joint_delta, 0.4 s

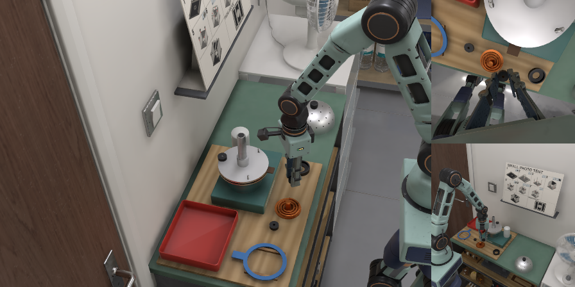R joints 11 22 -4 130 4 29 -45, 382 -93 963, 1 0 -100, 45 -89 0, 24. Torso joints 436. Base. Camera 257 1007 2188, 21 -68 -70, -97 -22 -8

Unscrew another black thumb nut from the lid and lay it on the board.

R438587383487670449833476
